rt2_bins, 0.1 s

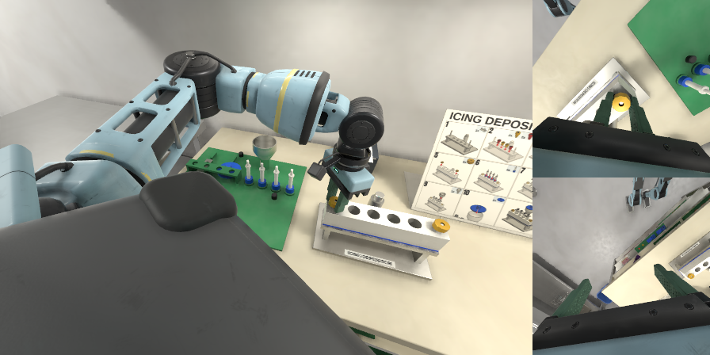R 348 -314 1305, 0 0 -100, 0 100 0, 110. L 465 204 1017, 0 0 -100, 42 91 0, 28. Base. Head 48 43. Camera 116 62 1408, 49 55 -68, 75 -67 0

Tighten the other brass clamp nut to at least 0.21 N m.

0 128 128 128 128 128 128 0 128 128 128 128 128 89 218 128 128 128 128 128
